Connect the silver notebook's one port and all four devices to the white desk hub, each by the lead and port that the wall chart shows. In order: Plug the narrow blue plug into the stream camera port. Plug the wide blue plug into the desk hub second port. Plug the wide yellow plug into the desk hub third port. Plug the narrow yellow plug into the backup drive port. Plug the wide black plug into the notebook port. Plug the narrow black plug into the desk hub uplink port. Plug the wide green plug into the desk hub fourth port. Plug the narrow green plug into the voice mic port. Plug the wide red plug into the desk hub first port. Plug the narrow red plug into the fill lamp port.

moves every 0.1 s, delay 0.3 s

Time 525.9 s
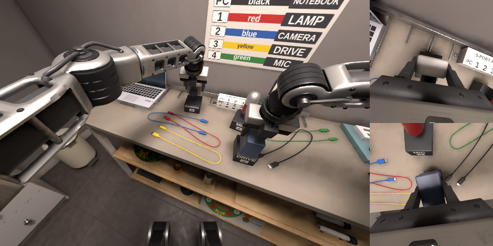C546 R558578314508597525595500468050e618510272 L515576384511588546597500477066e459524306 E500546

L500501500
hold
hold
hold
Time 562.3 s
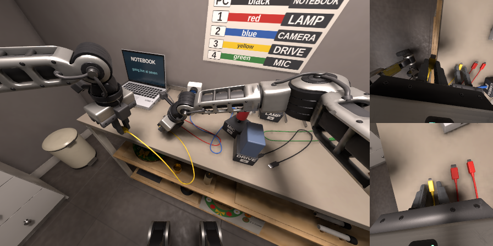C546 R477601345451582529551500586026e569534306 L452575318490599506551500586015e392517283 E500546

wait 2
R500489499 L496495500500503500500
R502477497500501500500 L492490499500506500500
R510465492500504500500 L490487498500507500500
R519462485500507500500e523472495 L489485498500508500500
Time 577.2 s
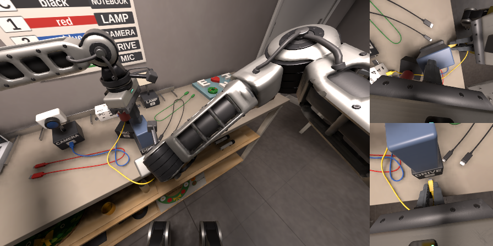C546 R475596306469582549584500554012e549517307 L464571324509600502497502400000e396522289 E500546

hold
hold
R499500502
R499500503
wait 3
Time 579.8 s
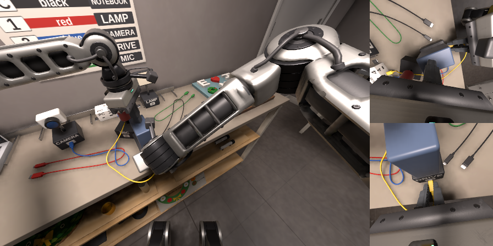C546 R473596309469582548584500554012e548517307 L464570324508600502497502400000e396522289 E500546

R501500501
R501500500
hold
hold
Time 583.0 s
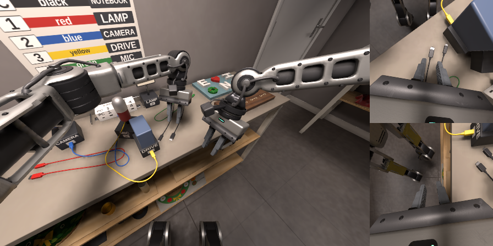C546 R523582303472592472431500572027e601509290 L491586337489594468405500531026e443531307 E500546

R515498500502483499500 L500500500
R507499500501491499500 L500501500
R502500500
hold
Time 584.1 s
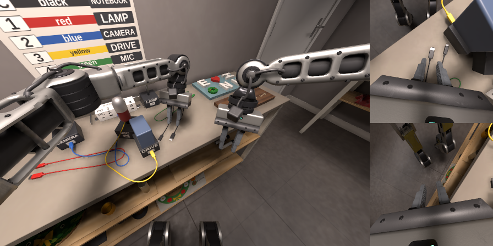C546 R535580303489594468406500534027e603508289 L491588337489594468405500532026e443533307 E500546

L498521491
L497525490
L498523492
L498518495
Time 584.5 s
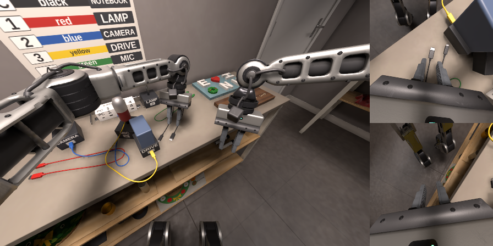C546 R535580303489594468406500534027e603508289 L491590336489594468405500531026e442533307 E500546

L499512497
L499508498
L499505498
L500503499
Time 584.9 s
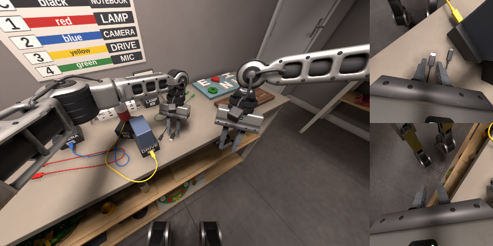C546 R535580303489594468406500534027e603508289 L490599333489594468405500532026e440538306 E500546

L500501500
hold
hold
hold
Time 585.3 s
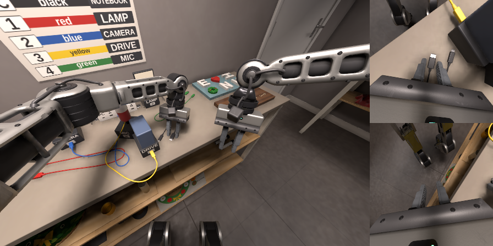C546 R535580303489594468406500534027e603508289 L490602332489594467405500531026e439540306 E500546

L500500500500500500474
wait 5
L500487499
L500473495501500499500
L500462485504500498500
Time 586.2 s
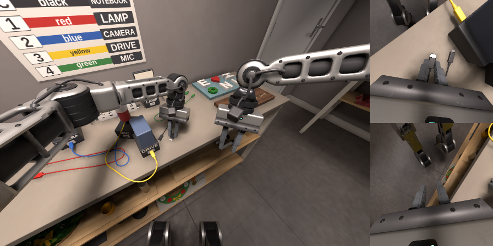C546 R535580303489594468406500534027e603508289 L490602332489594467405500532015e439540306 E500546

L501460472507500497500
L501467459510500497500
L501478449510500497500
L500492445510500497500e473494492
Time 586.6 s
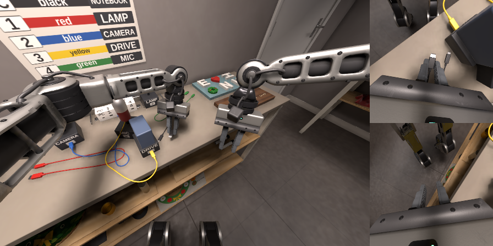C546 R535580303489594468406500534027e603508289 L490592329490595470405500532015e434535306 E500546

R499500501 L500504445510500496500e480499493
R492500508 L500509455508500497500e490501496
R483500517 L501509468505499498500
R472501529 L501506483
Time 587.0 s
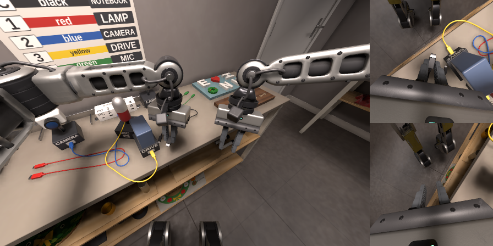C546 R535580303488594468406500534027e603508289 L490582309495599486405499532015e422530303 E500546

R463500537e458502526 L500502494500500499500
R458501541e451502525
R456501542
R454501541
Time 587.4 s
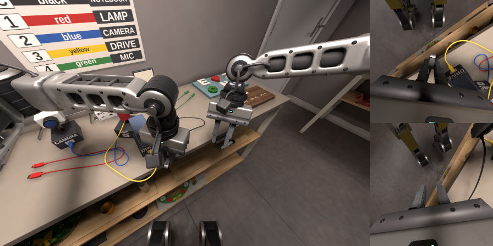C546 R528579310489594467406500534027e595508294 L490584295498600495405500531015e419530302 E500546

R453500538
R455500533
R458501529
R458501520
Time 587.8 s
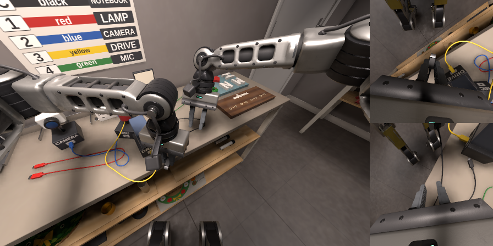C546 R510580328489594467406501534027e572513304 L490585295499600495405500531015e418530302 E500546

R456501505
R460504493
R474511488
R488516489
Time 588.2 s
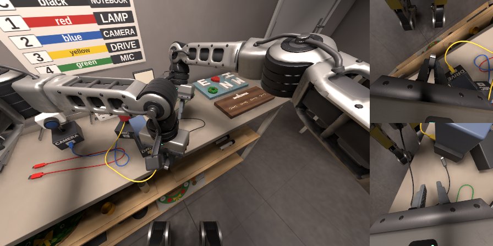C546 R491580340488594467406500534027e546520306 L490585295499600495405500531015e418530302 E500546

R496515494
R499511497
R499507498
R500504499
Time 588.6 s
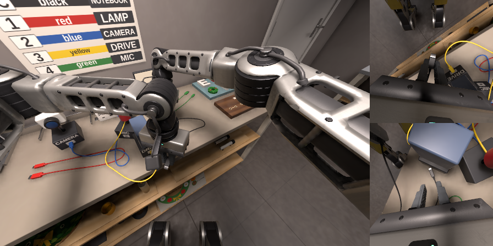C546 R479584336489594467406500534027e537523304 L490585295499600495405500531015e418530302 E500546

R500502500
hold
hold
hold
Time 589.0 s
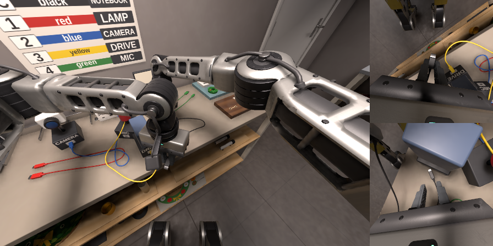C546 R478588335489594467406500534027e537525304 L490585295499600495405500531015e418530302 E500546

L501500500 B500500501
B500500502
R501500500 B500500503
R502500501500501500500 L501500500500501500500 B500500505
R503500501 L502500500 B500500506
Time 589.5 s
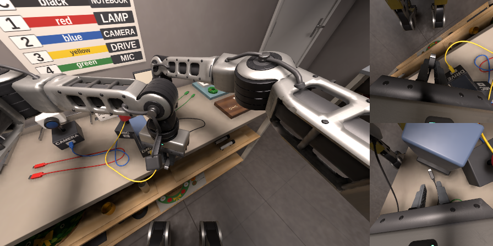C546 R479588335489594468406500534027e537525304 L490585295499600495405500531015e419530302 E500546

R504500501500501500500 L502500500500501500500 B500500508
R505500501500501500500 L503500500501501500500 B500500509
R506500501500502500500 L504500501501502500500 B500500511
R507500501500502500500 L505500501500502500500 B500500512
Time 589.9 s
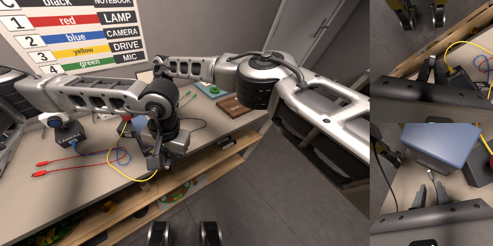C546 R479588335488594468406500535027e538525304 L491585295499600495405500532015e419530303 E500546

R508500502500502500500 L505500501500502500500 B500500513
R509500502500502500500 L506500501500502500500 B500500514
R511500502500503500500e511493502 L507500501500502500500 B500500516
R512500501500503500500e513493502 L507500500500503500500 B500500517
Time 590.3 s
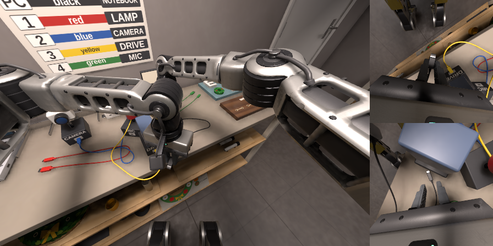C546 R482588335487594468407500537027e542524305 L492585295498600495406500535015e421530304 E500546

R512499501500503500500 L507500500500503500500 B500500518
R513500502500503500500 L508500501500503500500 B500500519
R514500502500503500500 L509500501500503500500 B500500520
R515500501500504500500 L510500501500504500500 B500500521
